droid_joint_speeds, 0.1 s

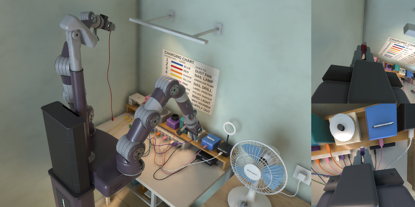R joints 4 36 -4 115 7 11 -10, 526 -218 133, 37 0 -93, -1 -100 0, 11. L joints 28 -19 -5 86 12 53 -19, 379 318 675, 87 28 -42, 26 -96 -11, 15. Torso joints 661. Base. Camera -642 -956 1154, 64 57 -51, 69 -73 4

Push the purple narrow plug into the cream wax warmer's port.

[-0.15, 0.05, 0.02, -0.01, -0.25, -0.07, 0.38, 1.00, 0.01, 0.00, 0.00, 0.00, 0.01, 0.00, -0.01, 1.00, 0.000, 0.000, 0.000, 0.00]
